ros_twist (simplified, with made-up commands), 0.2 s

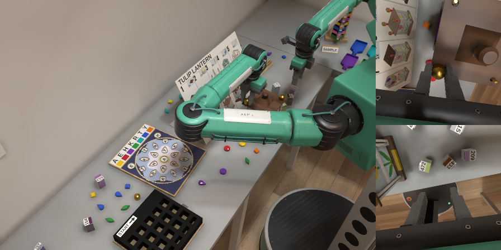R 400 -26 181, -1 -1 -100, 31 -95 0, 40. L 428 222 175, 0 0 -100, -95 -32 0, 22. Base. Camera -318 1025 1176, 56 -39 -73, -58 -82 -1

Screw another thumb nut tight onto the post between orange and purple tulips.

right_twist: {linear: {x: 0.000, y: 0.000, z: 0.000}, angular: {x: 0.00, y: 0.00, z: 0.00}}
right_gripper: {position: 0.040}
left_twist: {linear: {x: 0.000, y: 0.000, z: 0.000}, angular: {x: -0.02, y: 0.03, z: -2.04}}
left_gripper: {position: 0.000}
cmd_vel: {linear: {x: 0.000, y: 0.000}, angular: {z: 0.00}}
